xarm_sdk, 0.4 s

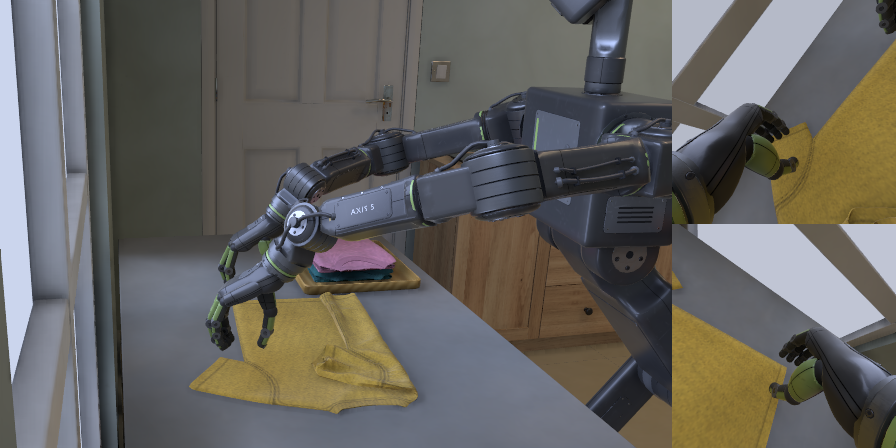R 626 -152 833, 0 2 -100, 100 -2 0, 44, tips 15 17 125, 21 76 126, 4 77 125, -13 77 122, -28 79 109. L 651 112 840, -1 -1 -100, -95 31 0, 38, tips 15 -20 125, 21 -73 125, 4 -74 125, -13 -74 122, -28 -76 109. Base. Camera 724 1185 1331, -19 -95 -27, -98 18 4
right.set_servo_cartesian([625.9, -152.4, 832.5, -179.7, -1.0, 89.0])
right.set_gripper_position(390)
right.move_thumb(14.8, 17.5, 124.5)
right.move_index(21.1, 76.5, 125.8)
right.move_middle(3.8, 76.5, 125.4)
right.move_ring(-12.8, 76.7, 121.5)
right.move_little(-27.8, 78.9, 109.5)
left.set_servo_cartesian([651.3, 112.0, 840.5, 179.8, -0.7, -108.4])
left.set_gripper_position(341)
left.move_thumb(15.2, -20.0, 124.5)
left.move_index(21.2, -73.2, 125.3)
left.move_middle(4.4, -73.8, 125.1)
left.move_ring(-12.8, -74.4, 122.0)
left.move_little(-27.7, -75.7, 109.3)
base.move(0.0, 0.0, 0.0)

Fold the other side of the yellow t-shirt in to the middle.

right.set_servo_cartesian([620.0, -152.2, 837.4, -180.2, -1.0, 89.0])
right.set_gripper_position(392)
right.move_thumb(14.9, 17.2, 124.5)
right.move_index(21.0, 76.5, 125.8)
right.move_middle(3.8, 76.6, 125.3)
right.move_ring(-12.7, 76.8, 121.6)
right.move_little(-27.7, 79.1, 109.5)
left.set_servo_cartesian([645.8, 112.8, 845.6, 180.2, -0.6, -108.4])
left.set_gripper_position(337)
left.move_index(21.3, -73.4, 125.3)
left.move_middle(4.3, -73.1, 125.1)
left.move_ring(-12.8, -74.2, 122.0)
left.move_little(-27.7, -75.6, 109.3)
base.move(17.7, -1.0, -0.1)
